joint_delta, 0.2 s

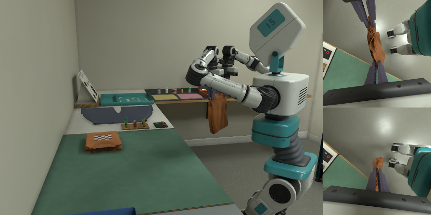R joints 111 26 -77 103 -66 101 -4, 374 -56 1088, 1 9 -100, -100 6 0, 8. L joints 112 31 -79 104 116 -101 -15, 380 89 1090, -1 -8 -100, -100 6 1, 7. Torso joints 327. Base. Camera -331 1437 1416, 60 -76 -25, -78 -62 1

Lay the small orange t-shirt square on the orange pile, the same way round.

R501499500499500501501499 L500502501502500501499497 B500500457
